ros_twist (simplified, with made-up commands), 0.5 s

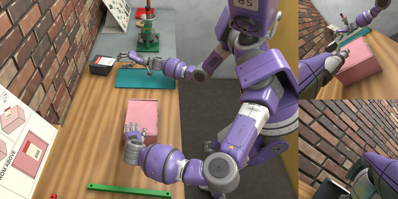R 628 -429 868, 85 -14 -52, 51 -9 86, 38, tips 15 21 124, 21 73 125, 4 75 125, -13 76 121. L 486 192 869, 4 -21 -98, -19 96 -21, 29, tips 55 -104 74, 27 -143 96, 4 -153 102, -18 -145 97. Base. Camera 395 828 1752, 4 -73 -69, -100 -4 -1

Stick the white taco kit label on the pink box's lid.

right_twist: {linear: {x: 0.014, y: 0.001, z: -0.007}, angular: {x: 0.00, y: -0.02, z: -0.04}}
right_gripper: {position: 0.041}
right_thumb: {thumb_x: 0.000, thumb_y: -0.003, thumb_z: 0.001}
right_index: {index_x: 0.000, index_y: 0.002, index_z: 0.001}
right_middle: {middle_x: 0.000, middle_y: 0.000, middle_z: 0.000}
right_ring: {ring_x: 0.000, ring_y: -0.002, ring_z: 0.000}
left_twist: {linear: {x: 0.000, y: 0.001, z: 0.000}, angular: {x: 0.01, y: -0.01, z: -0.01}}
left_gripper: {position: 0.030}
left_thumb: {thumb_x: 0.000, thumb_y: 0.000, thumb_z: 0.000}
left_index: {index_x: 0.000, index_y: 0.000, index_z: 0.000}
left_middle: {middle_x: 0.000, middle_y: 0.000, middle_z: 0.000}
left_ring: {ring_x: 0.000, ring_y: 0.000, ring_z: 0.000}
cmd_vel: {linear: {x: 0.000, y: 0.000}, angular: {z: 0.000}}
